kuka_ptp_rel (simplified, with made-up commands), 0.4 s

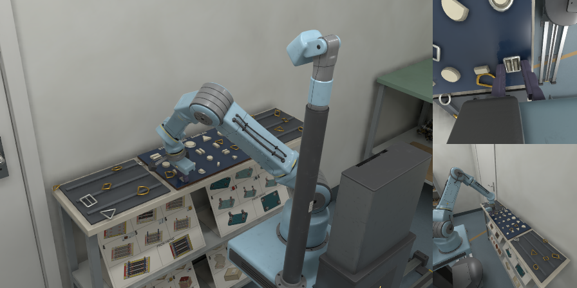R joints -55 44 -44 109 13 51 74, 505 156 866, 0 -20 -98, -100 0 0, 25. Torso joints 479. Base. Camera -662 1002 1847, 65 -56 -51, -64 -77 3

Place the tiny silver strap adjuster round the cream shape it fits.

PTP_REL {A1 0.10, A2 0.14, A3 0.11, A4 -0.06, A5 0.08, A6 0.00, A7 0.00}
GRIP(40.6)
